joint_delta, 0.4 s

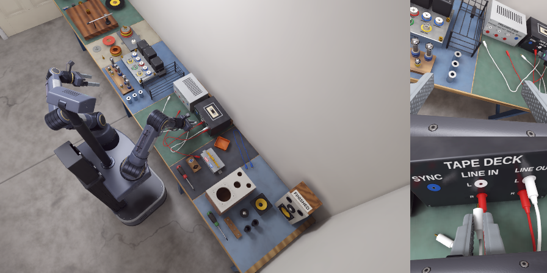R joints -24 47 -16 111 50 -30 144, 578 -150 82, 72 -14 -68, -19 -98 0, 11. L joints 49 -42 -18 117 32 81 113, 209 358 388, 76 -24 -61, -5 -95 31, 110. Torso joints 530. Base. Camera -70 -846 1779, 34 30 -89, 72 -69 4

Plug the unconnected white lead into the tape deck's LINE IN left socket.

R512502492478502521484489 B500500500
